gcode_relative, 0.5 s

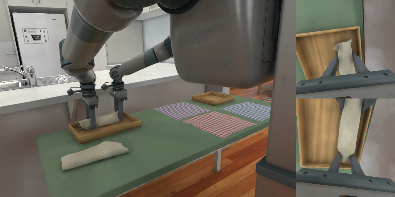R 784 -125 29, 14 -2 -99, 98 -10 14, 32. L 800 38 23, 14 -2 -99, 99 -10 14, 52. Base. Camera -175 437 413, 75 -61 -25, -64 -76 -5

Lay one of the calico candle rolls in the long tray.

T1 G91 G1 X-1.6 Y-0.2 Z21.2 A0.1 B0.1 C0.0 S39.0
T2 G91 G1 X-2.3 Y0.5 Z23.6 A0.0 B0.0 C0.0 S58.1
